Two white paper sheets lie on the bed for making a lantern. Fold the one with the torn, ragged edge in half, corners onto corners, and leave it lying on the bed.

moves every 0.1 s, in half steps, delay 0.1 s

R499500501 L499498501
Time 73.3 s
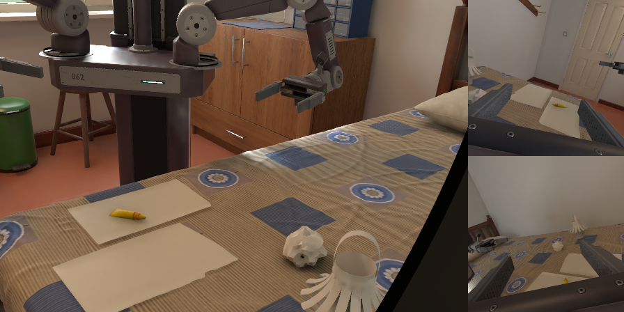C522 R396557477596507472472511405110e350498523 L532573516438507422422497562110e547511567

L494500497503506500500
L489502488510514499500
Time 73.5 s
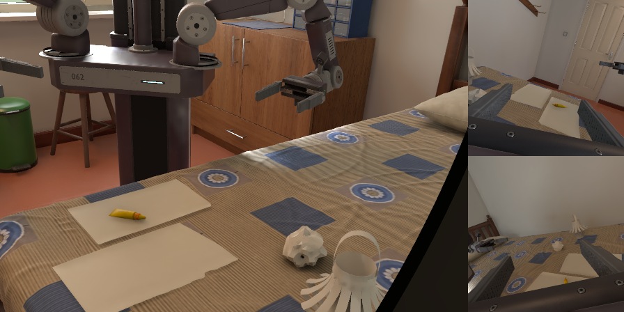C522 R396557478596507472472511405110e350498523 L532573516438507422422497562110e547511567

L477506472523528498500
L462508456535546497500
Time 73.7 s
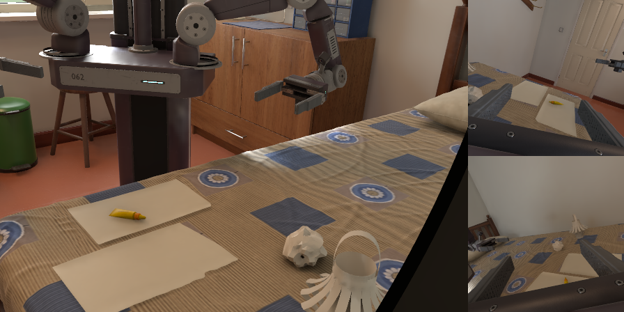C522 R396557478596507472472511405110e350498523 L530574514433511427426494567110e547510565

R499500499 L452510449543556493500
L451512445543556487500
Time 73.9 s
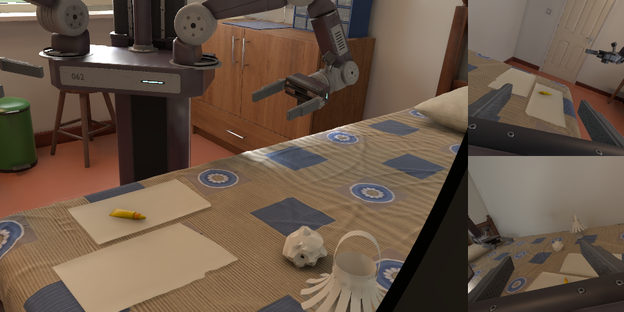C522 R396557478596507472472511405110e350498523 L526575509420521444440485579110e545508556

L452512446540554482500
L451512447539552477500
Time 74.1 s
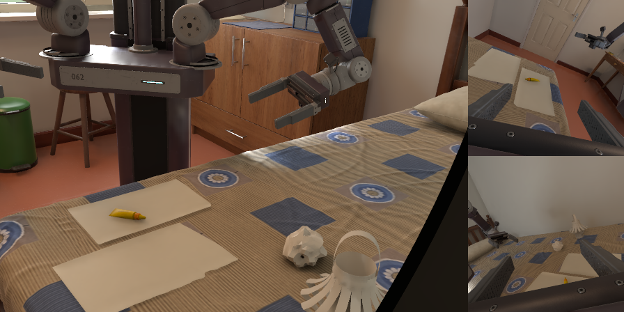C522 R396557477596507472472511405110e350498523 L522576504414530460452477585110e542506543

L451512447536552472500
L452512446534550469500
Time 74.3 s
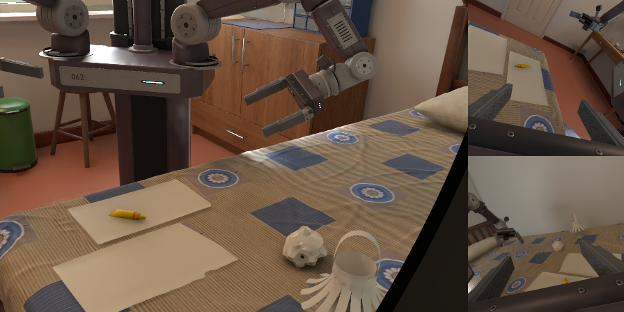C522 R396557477596507472472511405110e350498523 L516578497411545489471465589110e537505532

L452512446528548466500
L452514449523548463500
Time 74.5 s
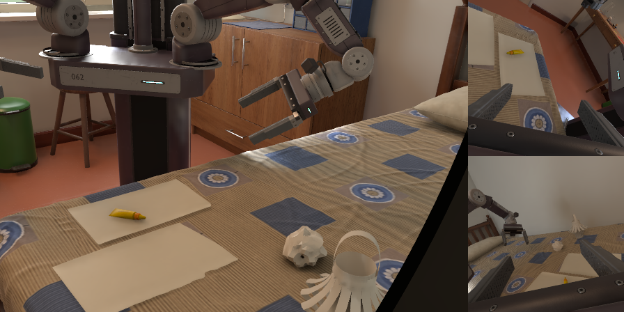C522 R396557477596507472472511405110e350498523 L511579491417555511483457588110e530505521

L452514449517546460500
L452514449513544458500
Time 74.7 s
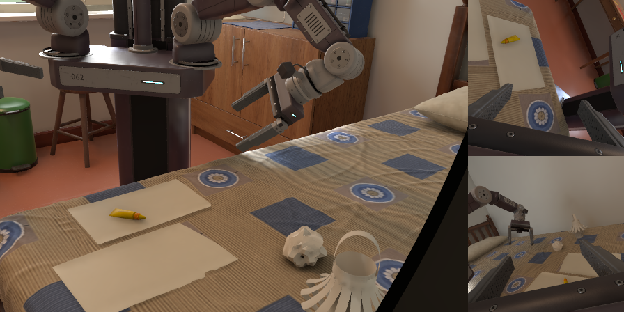C522 R396557477596507472472511405110e350498523 L506581486430564530493451587110e522506512

L451514447509544456500
L451514447503544456500
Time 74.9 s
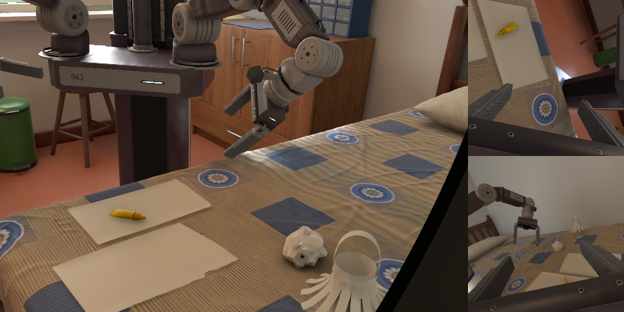C522 R396557477596507472472511405110e350497523 L501582480447573543499448585110e512507504

L452516449496544457500
L452516449490544457500
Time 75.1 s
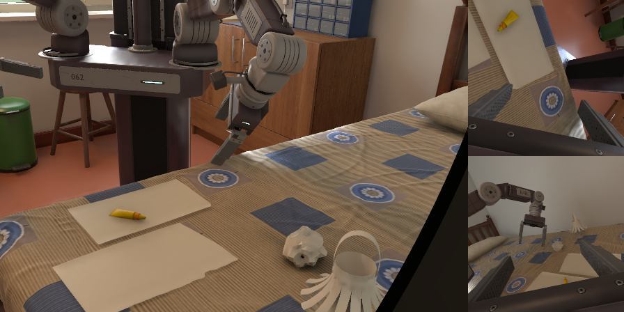C522 R396557477596507472472511405110e350497523 L495584474467579551505447585110e502510498

L454516447486544458500
L454516447481544463500
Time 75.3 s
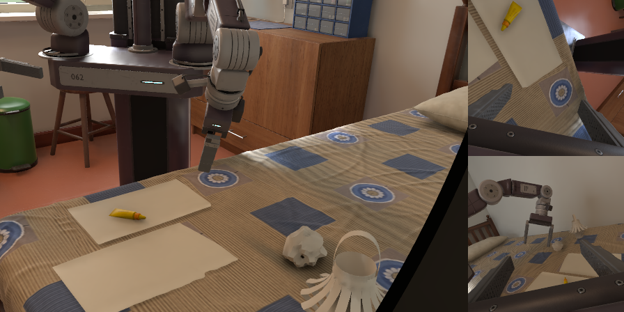C522 R396557477596507472472511405110e350497523 L490586469489585552510449585110e492511495

L454518447477544467500
L454518447471544469500
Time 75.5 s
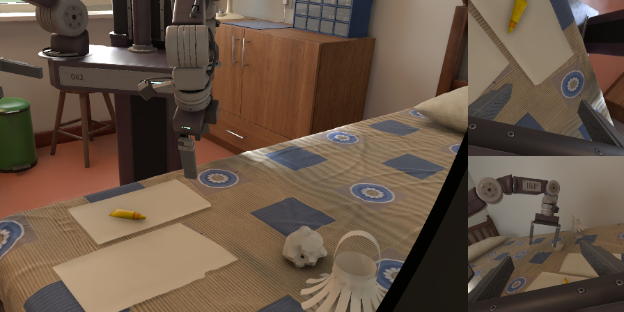C522 R396557477596507472472511405110e350497523 L485588463508588546518453587110e482512494

L455516449470544473500
L455516449468544478500
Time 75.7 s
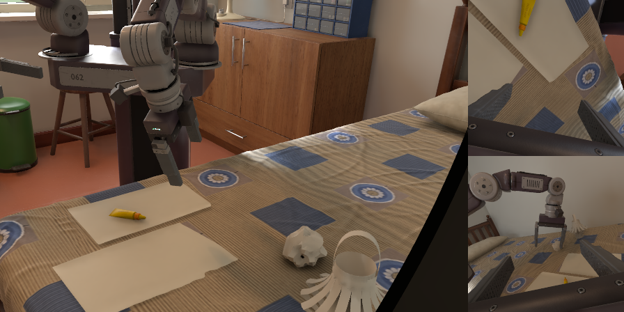C522 R396557477596507472472511405110e350497523 L480590457525591534527460587110e473510494

L455518449464544482500
R501498501 L455518449462546486500
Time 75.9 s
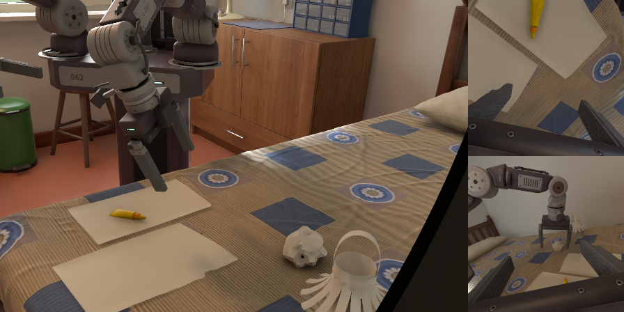C522 R396557477596507472472511405110e350497523 L475592452536591518539467586110e466507497

L457518448463546493500
L457518448463546499500
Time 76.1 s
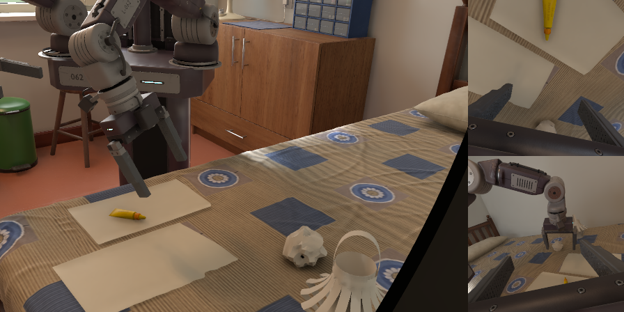C522 R396557477596507472472511405110e350497523 L470594446542591499552476582110e460503500

L458518449466546502500
L461516455469544505500
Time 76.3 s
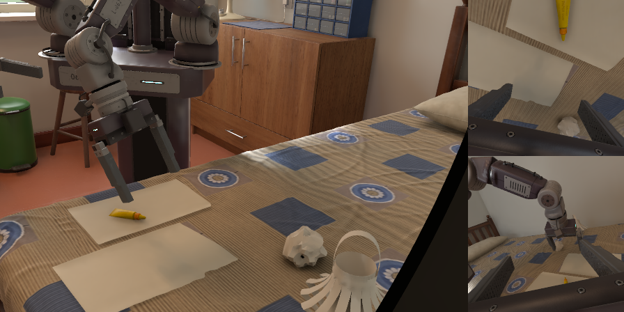C522 R396557477596507472472511405110e350497523 L466596440541589481565486575110e457500502

L470512465476534506500
L480508478484522507500
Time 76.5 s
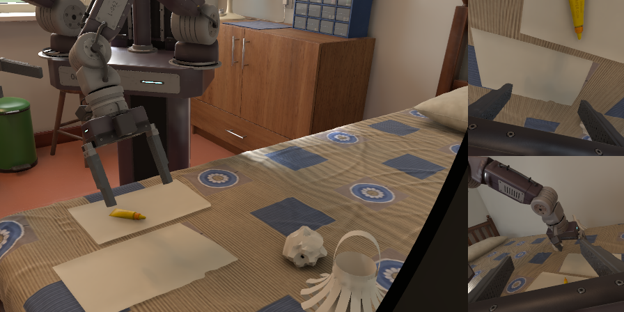C522 R396557477596507472472511405110e350497523 L461598436535587466576495565110e456498504

L492504488490512504500
hold
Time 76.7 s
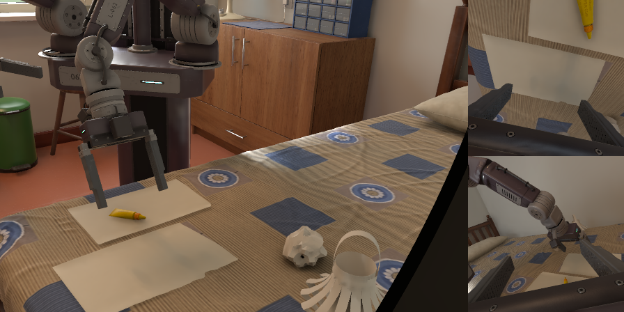C522 R396557477596507472472511405110e350497523 L459599434531586459580499559110e456497505

hold
hold
